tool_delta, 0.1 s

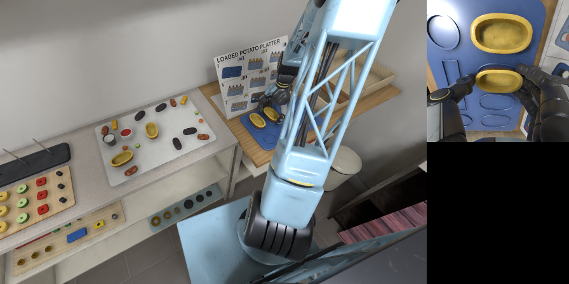R 292 721 680, 0 100 1, -48 -1 88, 94, tips 0 -57 176, 30 45 178, 0 60 178, -30 45 178. Camera 762, 0 82 57, 100 0 0

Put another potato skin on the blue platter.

R500500500500500500502t500499500i500501500m500501500r500501500
